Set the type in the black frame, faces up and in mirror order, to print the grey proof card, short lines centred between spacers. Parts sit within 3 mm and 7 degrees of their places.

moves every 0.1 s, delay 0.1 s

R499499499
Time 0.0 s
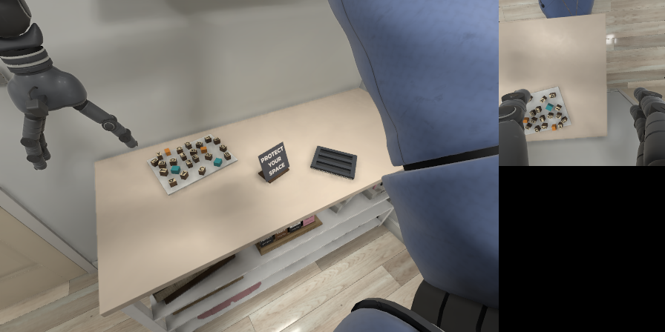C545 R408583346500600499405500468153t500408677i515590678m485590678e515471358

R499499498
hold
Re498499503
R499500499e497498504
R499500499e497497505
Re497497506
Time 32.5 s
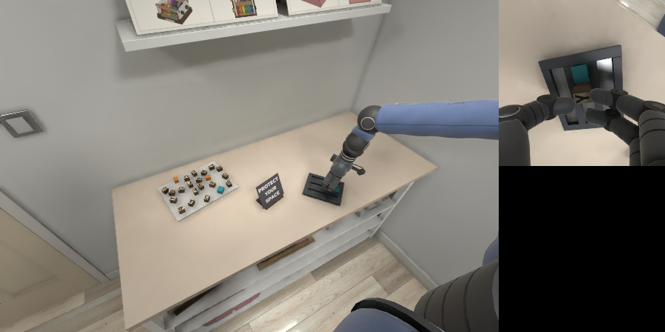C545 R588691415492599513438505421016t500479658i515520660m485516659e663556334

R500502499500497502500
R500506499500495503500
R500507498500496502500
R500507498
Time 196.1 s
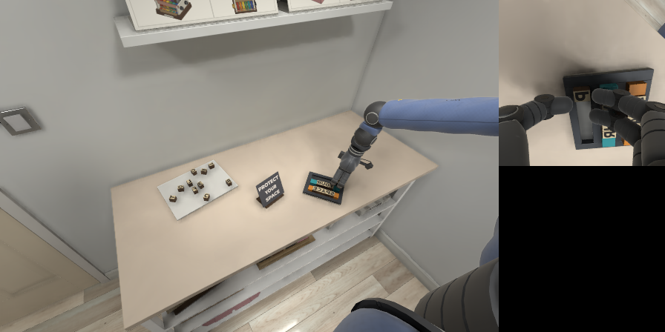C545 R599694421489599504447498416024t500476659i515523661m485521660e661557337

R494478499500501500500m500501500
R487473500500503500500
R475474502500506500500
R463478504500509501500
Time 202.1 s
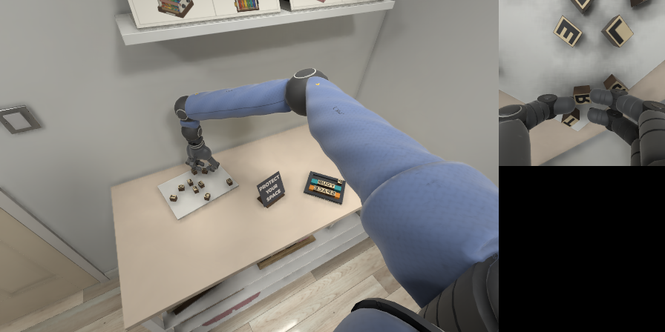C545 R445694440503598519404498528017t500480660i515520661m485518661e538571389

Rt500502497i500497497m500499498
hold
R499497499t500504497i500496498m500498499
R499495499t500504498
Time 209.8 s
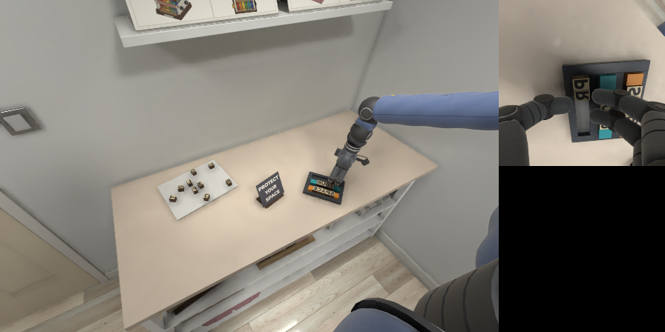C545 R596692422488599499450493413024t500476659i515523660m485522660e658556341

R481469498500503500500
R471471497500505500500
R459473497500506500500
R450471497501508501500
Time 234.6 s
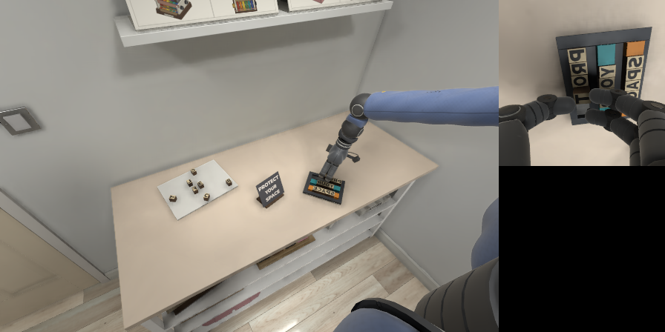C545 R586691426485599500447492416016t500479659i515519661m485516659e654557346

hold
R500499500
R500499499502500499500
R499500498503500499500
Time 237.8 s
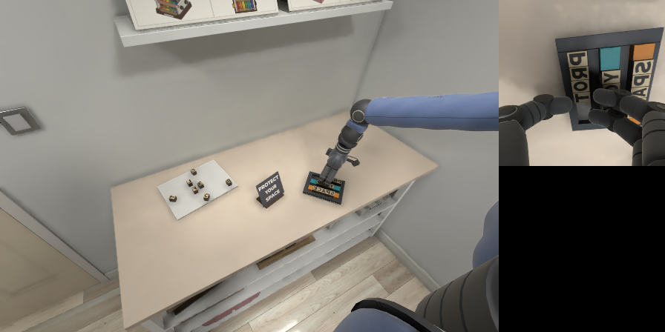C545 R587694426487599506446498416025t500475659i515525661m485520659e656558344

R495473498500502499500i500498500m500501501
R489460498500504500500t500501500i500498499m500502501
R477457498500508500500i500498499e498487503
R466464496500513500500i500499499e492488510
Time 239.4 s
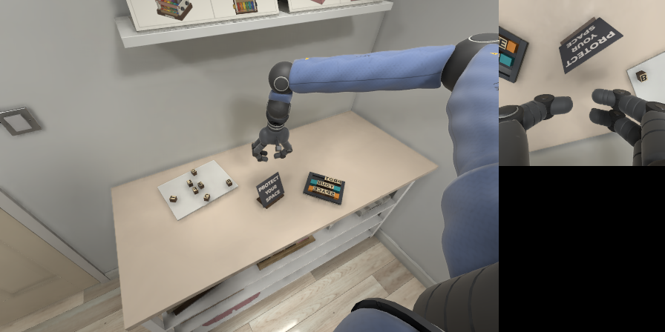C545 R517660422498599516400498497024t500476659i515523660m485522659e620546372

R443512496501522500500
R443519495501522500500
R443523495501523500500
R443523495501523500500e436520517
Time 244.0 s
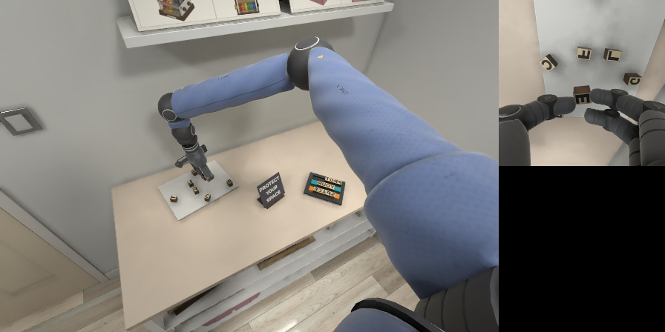C545 R453680418513598514438497578015t500480659i515520660m485515659e540552390

R553480503499478500500e560477499
R554480504499477501500e564482496
R554482503499477501500e565483492
R555477503500478501500e566482488
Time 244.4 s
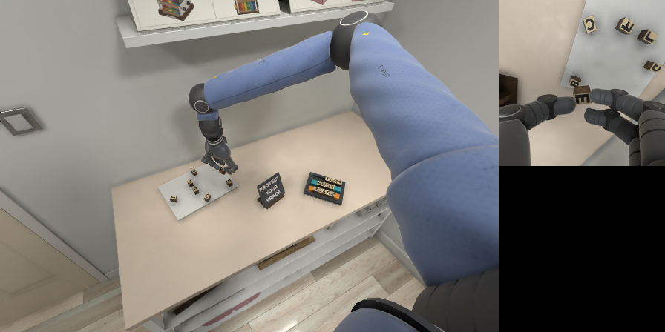C545 R474672420506598517417496555015t500480659i515520660m485515659e564539389

R554474503500478500500e567482484
R554477502499477500500e565486481
R553480503499477500500e563490479
R554486504499478500500e561495477
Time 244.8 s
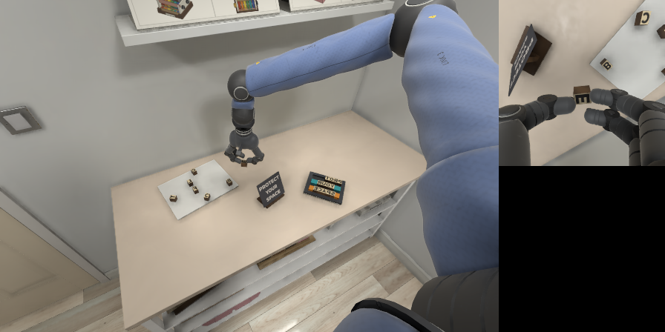C545 R497662421499598518403495524015t500480659i515520660m485515659e592530383

R554492503499478500500e556500476
R553496504499478500500
R554499503499477500500
R554502503499477500500e550516473
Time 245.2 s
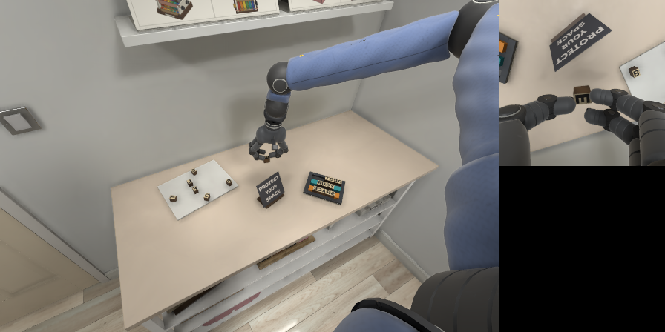C545 R519659423493599515401494492015t500480659i515520660m485514659e617529372

R554505503499478500500e549525472
R554506503499478500500e544523472
R554508504499478500500e535515475
R553512504499477499500e527509479
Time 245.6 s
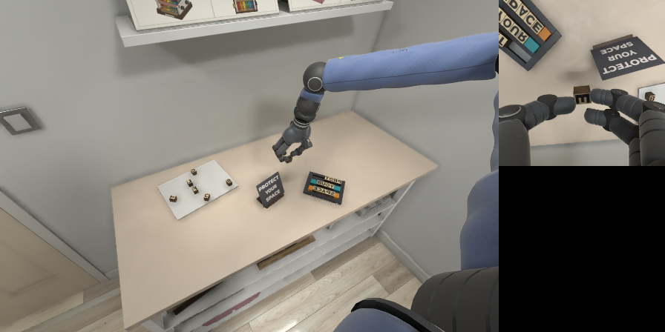C545 R542661425488599511409493460015t500480659i515520660m485514659e637536360

R553518504499477499500e522509482
R553523504499477499500e518512485
R550526503499479500500e516517487
R543529502500481500500e513522490
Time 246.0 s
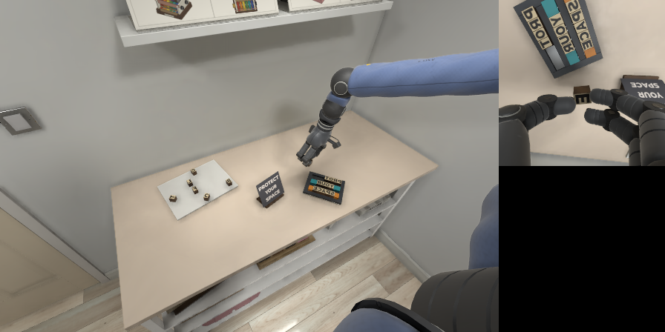C545 R565669427485599504427492432015t500480659i515520660m485514659e648540352

R534529501500485499500
R523527501500490499500
R514523501501494499500e500517501
R508520499501497499500e500518501
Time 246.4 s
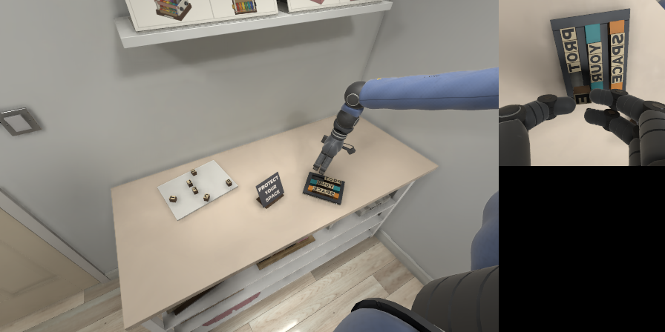C545 R580682428484599499445491417015t500480659i515520660m485514659e650548349

R503514498e499513502
R500505499500500500500
hold
hold
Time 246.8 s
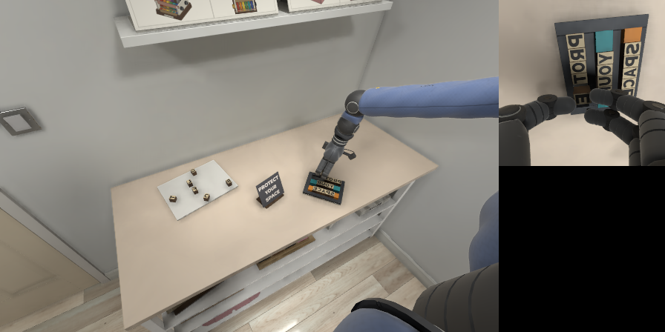C545 R582689428485599499447491416015t500480659i515520660m485514659e651552349

Ri500494497
hold
hold
hold
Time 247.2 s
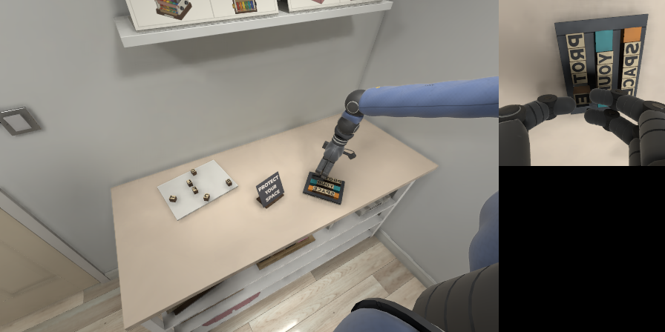C545 R582688428485599499447491416015t500480659i515520660m485514659e651552349

R499498499
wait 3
R500502499
R500507499499500501500
R500508499
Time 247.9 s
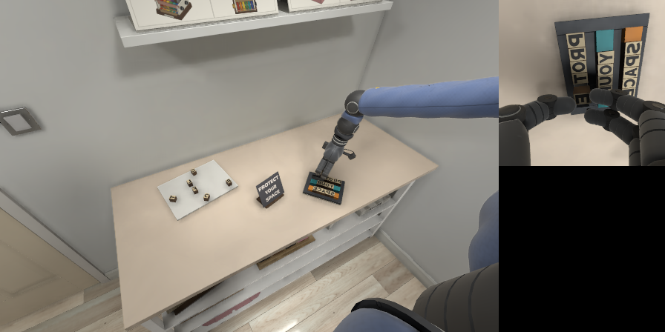C545 R582689429485599499447491416015t500480659i515520660m485514659e650552349

R500507499
R500504499
R500502498
R500501499
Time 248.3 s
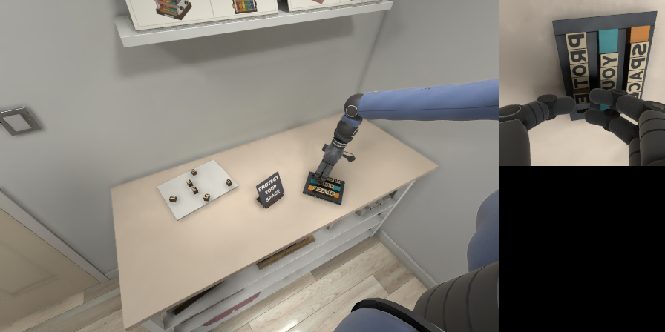C545 R582693428484599498447490416015t500480659i515520660m485514659e650554350

hold
R499499499501500499500
R499500498503500498500
R499501498504500498500
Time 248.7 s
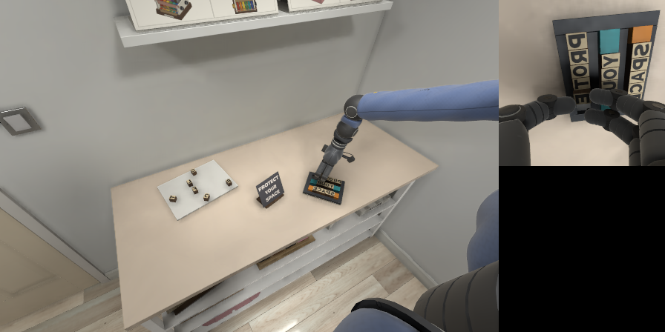C545 R582694429485599499447491416015t500480659i515520660m485514659e650554350

R499503497503500499500
R499503498502500499500
R500502498
R500500499501500500500
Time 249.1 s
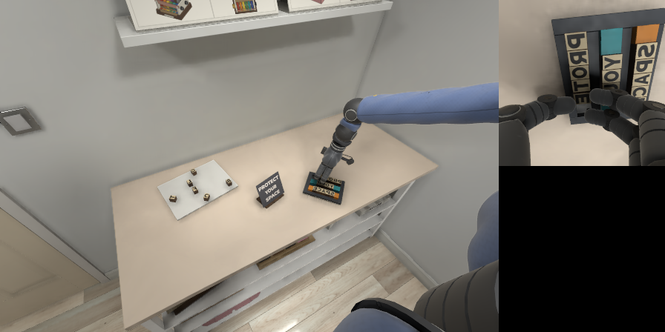C545 R582695428487599503447495415015t500480659i515520660m485514659e650555349

hold
hold
Rt500502499i500495498
Rt500501500i500498500
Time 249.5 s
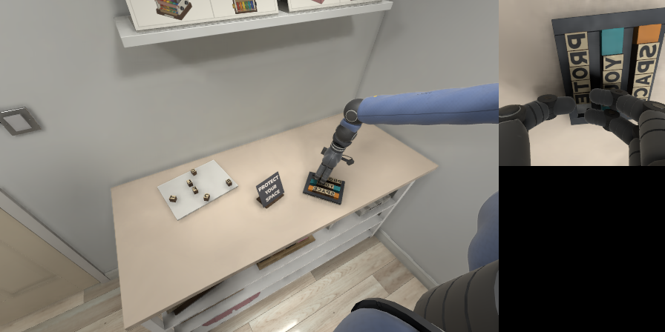C545 R582695428486599504447496415015t500480659i515519660m485514659e651555349

Rt500499500i500501500m500501500
Rt500498500i500503500m500503500
Rt500496500i500504500m500504500
Ri500504500m500504500
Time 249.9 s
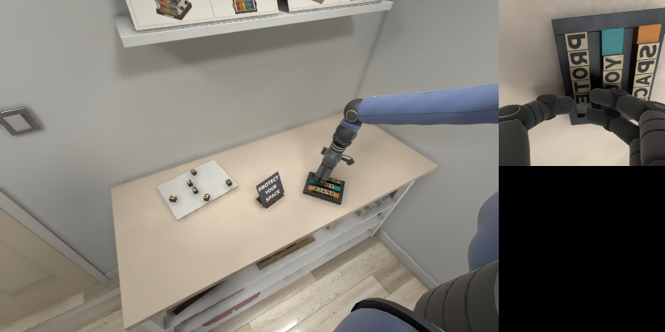C545 R583696428486599504447496415018t500478659i515521660m485516659e651555349

hold
Ri500503501m500501500
Ri500503501
R499496498
R499493498
R499489499i500501500m500502500
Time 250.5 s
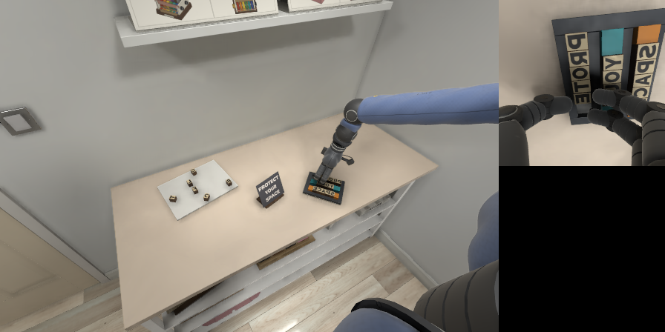C545 R582695428486599503447496415024t500475659i515524660m485519659e651555349

R499484499i500498500
R494470497m500503501
R487457496500499500500
R476456494e498483502
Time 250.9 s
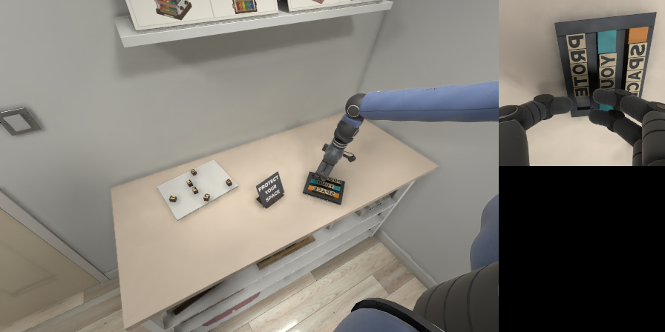C545 R582688428486599504447496415025t500475659i515524660m485521659e653553347

R466462492500498500500
R456467490500498500500
R450468489500498500500
R448470488500498500500
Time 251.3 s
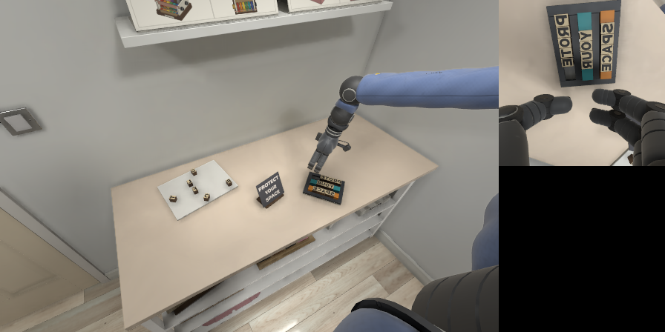C545 R569672425486599504449496414025t500475659i515523660m485522660e651547349

R448473488500497501500e478489519
R448480488500497501500e476488520
R447486488500497501500
R448491487
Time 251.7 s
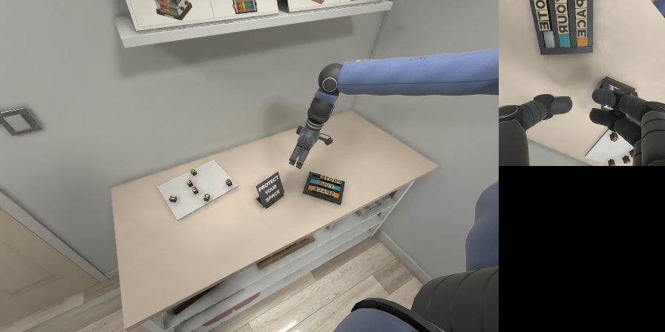C545 R547662421485599504452497412025t500475659i515523660m485522660e642541356

R448492487500498501500
R448495487501497501500e468496522
R448498487
R447497488500498501500
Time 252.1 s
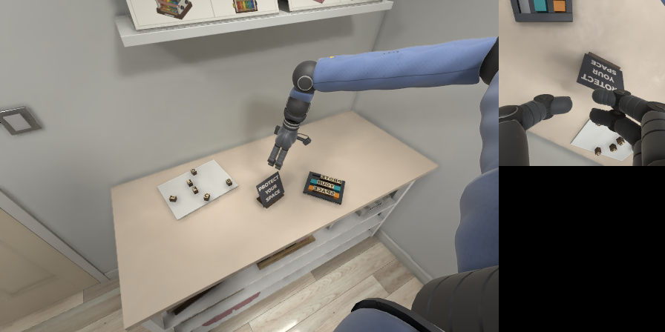C545 R525659416485599504455497411025t500475659i515523660m485522660e630539366

R448499487500497501500
R448498488e463500520
R449500487501498501500e461499519
R448502488501498501500
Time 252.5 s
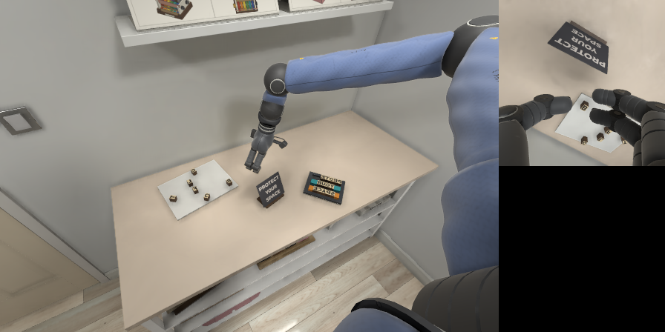C545 R503659411484599504458497409025t500475659i515523660m485522660e614539375

R448507487500497501500
R448514487500497501500
R448521488501498501500e456515516
R448527488501498501500e453519515
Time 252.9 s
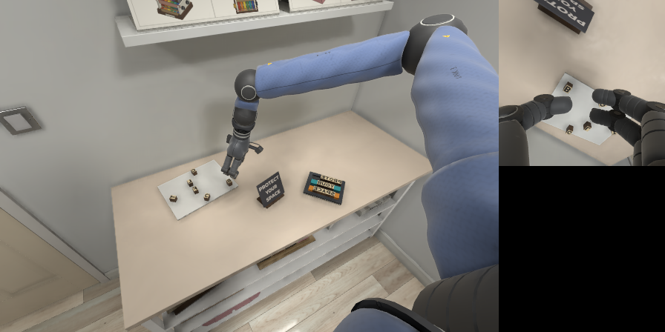C545 R482663406483599504461497408025t500475659i515523660m485522660e596541383

R449529488501498501500e453521513
R455531488501498501500e458523509
R463532490501498501500e465524507
R473530493e473524505
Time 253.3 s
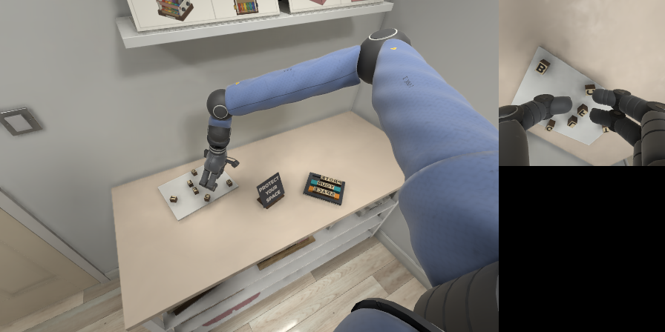C545 R461675401483598504464497407025t500475659i515523660m485522660e576548389

R481524495
R490525495
R494517498
R498510499
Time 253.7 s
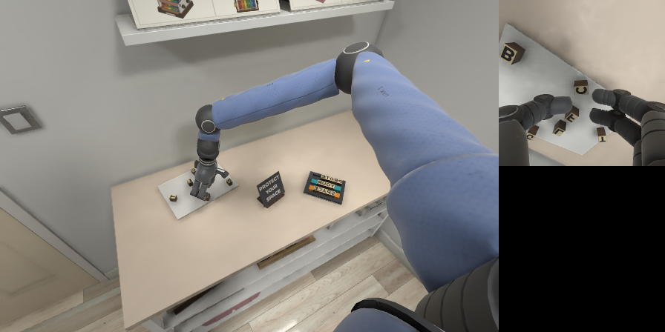C545 R452687399482598504465497406025t500475659i515523660m485522660e566556390

R500503499
hold
hold
R499502500
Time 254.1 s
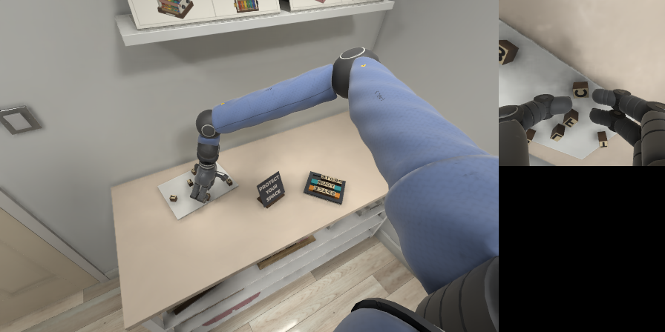C545 R452690399482598504465497406025t500475659i515523660m485522660e565559390

R499505501
R499507501
R499506500
R499505499
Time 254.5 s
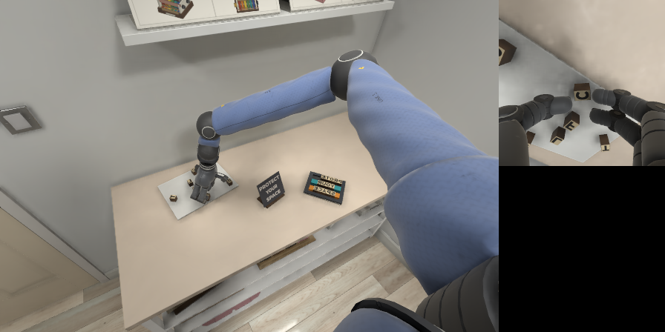C545 R452692400482598504465497406025t500475659i515523660m485522660e565560390

R499503499
hold
hold
R500499498
hold
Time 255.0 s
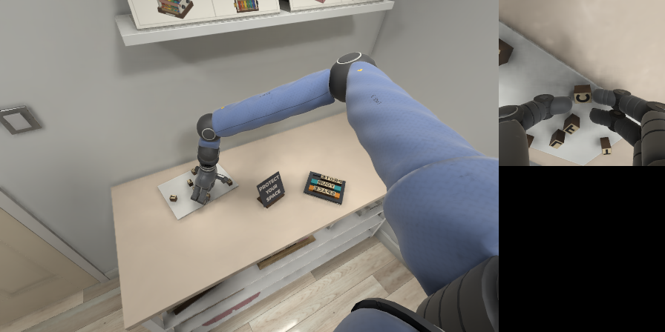C545 R452694400482598504465497406025t500475659i515523660m485522660e565561390

hold
R499499499
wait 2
Rt500506500i500495500m500495501
hold
Ri500495500m500495500
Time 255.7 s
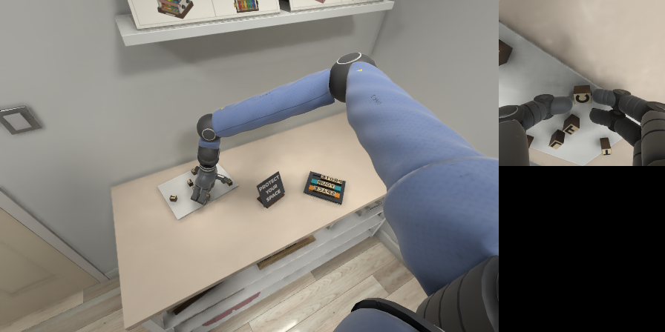C545 R452694400482598504465497406023t500477659i515522660m485521660e565562390

Rt500499499i500499499m500499499
Rt500500498i500498499m500499499
Rt500503497i500497498m500498498
R500498499t500503498m500498499
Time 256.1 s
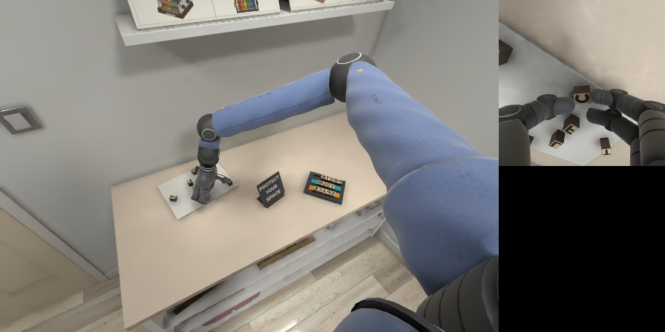C545 R452694400482598504465497406017t500479659i515519660m485517660e565562390

R500496499t500503499i500496499
R499492499m500498500
R499488499t500503499
R499484499i500495498e503491500
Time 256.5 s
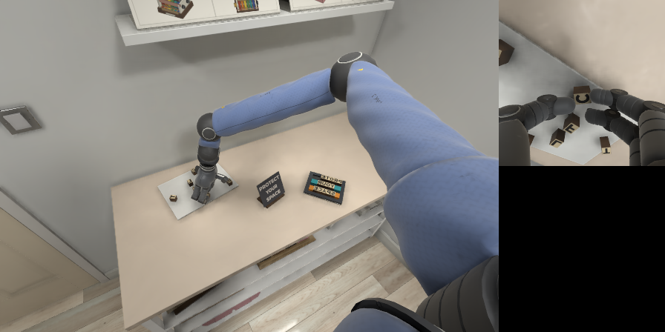C545 R452693400482598504465497406015t500480658i515520661m485515659e565561390

R500481499e503489500
R503473499500502500500e506484500
R508464500500506500500e514480499
R517459503500513500500
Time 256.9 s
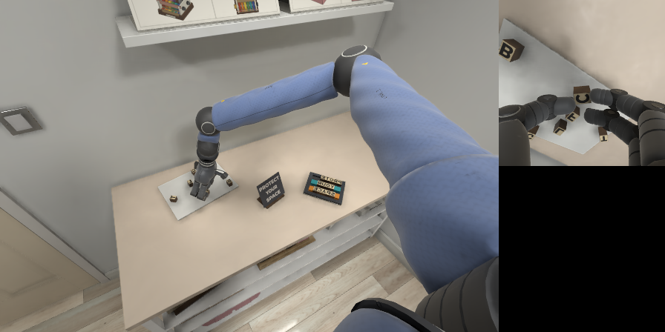C545 R452685400482598504464497407015t500480658i515520661m485514659e567556390

R528463505500521499500
R540471506500530499500
R548471509500536499500e538489492
R553474510499540499500e537487491
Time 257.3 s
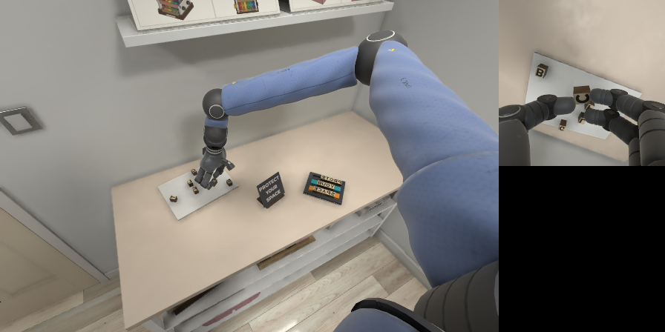C545 R464671403484598510438498421015t500480658i515520661m485514659e579549388

R554476511499541499500e535489490
R554480510500541499500e534491489
R554486510500542498500e530497490
R554490511499542498500e526487490
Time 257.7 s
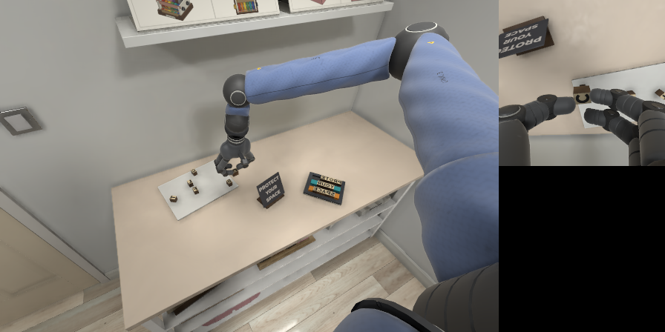C545 R486661408492598516405498469015t500480658i515519661m485514659e595543384

R554496511499541499500e519475490
R554499512499541499500i500494497m500499500e517475490
R554498511499541499500e522488489
R555498512499541499500e523496489
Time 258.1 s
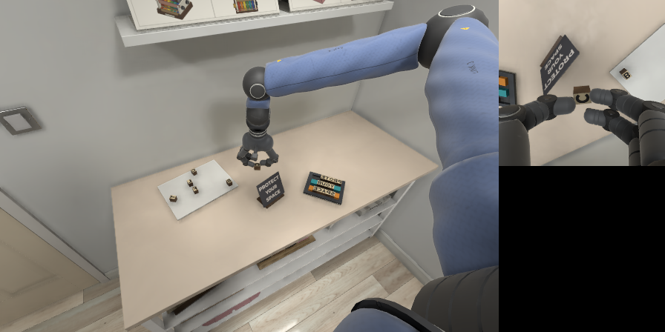C545 R510659413504599516404499529015t500480658i515519661m485514659e605535379

R555499511499541499500e520491489
R554500512499541499500e521494489
R554503512499542500500e524504488
R555508511499541500500
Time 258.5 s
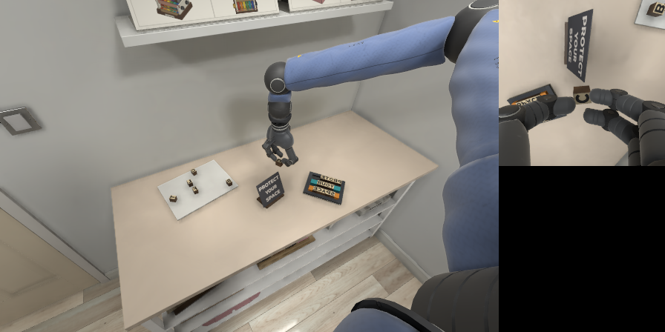C545 R533659418512599509438500579014t500480658i515519661m485513659e615532374

R555514511499541500500
R555519512500541500500
R555523512500541500500e521519489
R551524510500538500500
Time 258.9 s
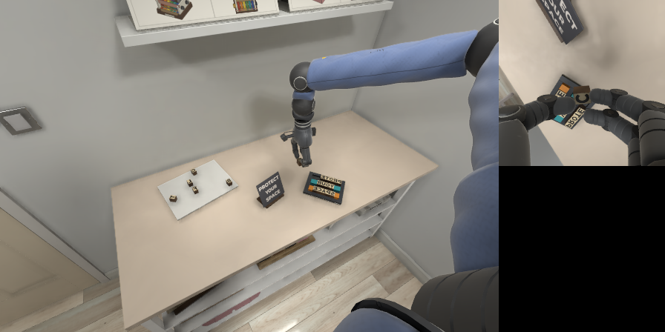C545 R557665423514599499495502600014t500480658i515519661m485513659e627538368

R545525508500533500500
R535526506500526500500
R524526505501518500500
R514525503501511500500
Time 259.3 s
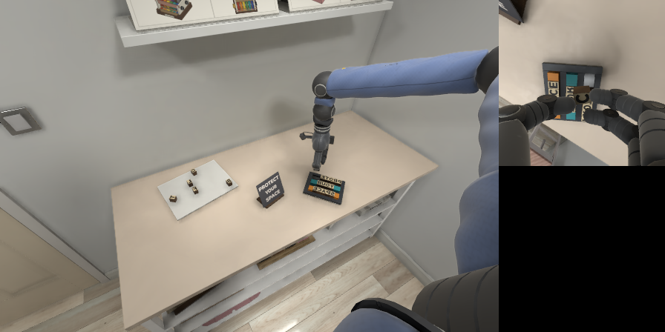C545 R576677427512599491543503590014t500480658i515519661m485513659e634546363

R508524501501506500500
R503518499
R500508499
hold
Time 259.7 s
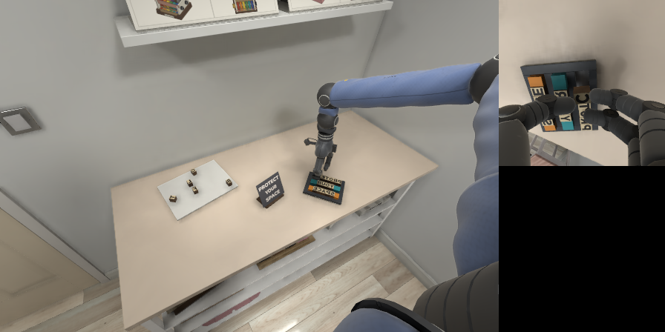C545 R581687428510599490553503585014t500480658i515519661m485513659e634552363

R499497499
hold
hold
R499501498501500500500
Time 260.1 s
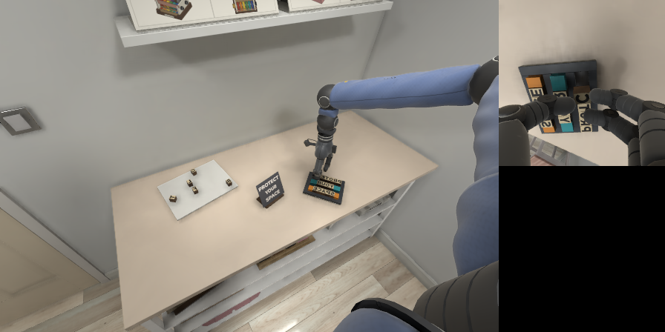C545 R580688429510599491553502585014t500480658i515519661m485513659e635552363

R499503498502499501500
R500504498
R500504498
R500506498
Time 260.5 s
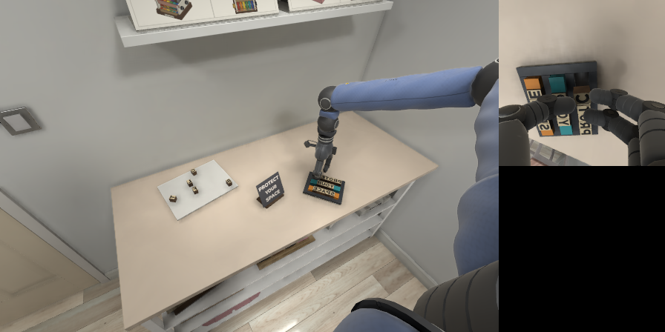C545 R581689428510599493552501586014t500480658i515519661m485513659e636553362

R500506498
R500505499
R500502499
R500500499
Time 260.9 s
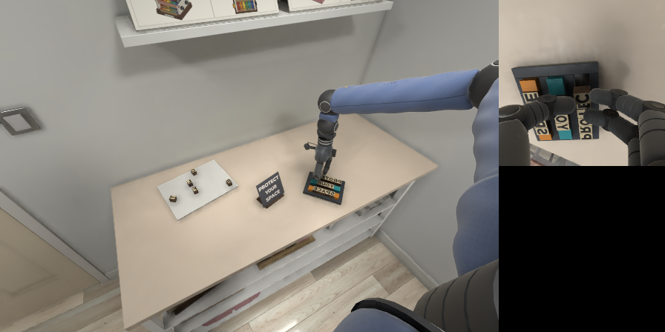C545 R581692428510599493552501586014t500480658i515519661m485513659e635554363

R500499500
R499500500502500499500
R499500498503500498500
R500501497503500498500
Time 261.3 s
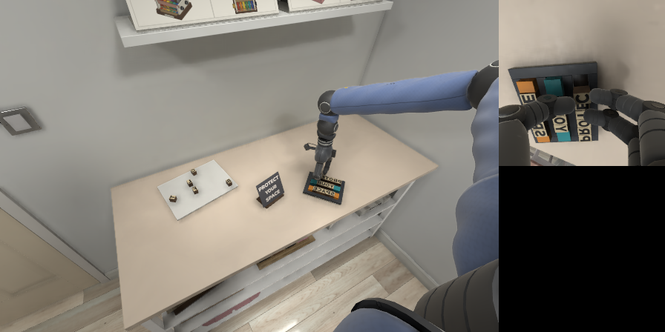C545 R581693429510599493552500586014t500479659i515519661m485513659e635555363

R500502497503500499500
R500502497503500499500
R500501498
hold
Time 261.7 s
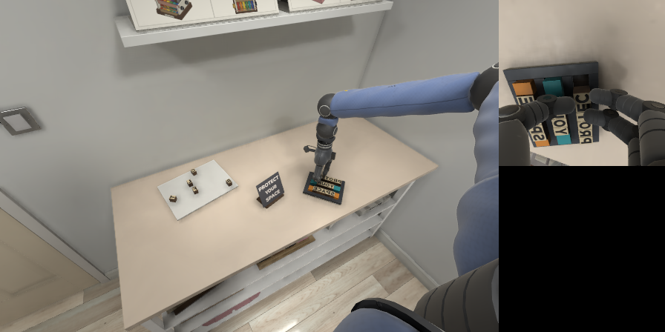C545 R581695428512599498552496585014t500479659i515519661m485513659e636555362

hold
hold
Rt500502500i500497498
Rt500501500i500499500
Rt500498500i500502500m500502500
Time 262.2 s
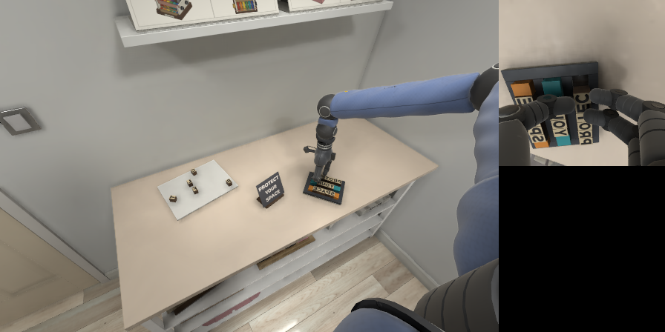C545 R581695428512599498552495585014t500479659i515519660m485513659e636555362

Rt500497499i500503500m500503500
Rt500496500i500505500m500507500
Rt500498500i500502500m500507501
hold
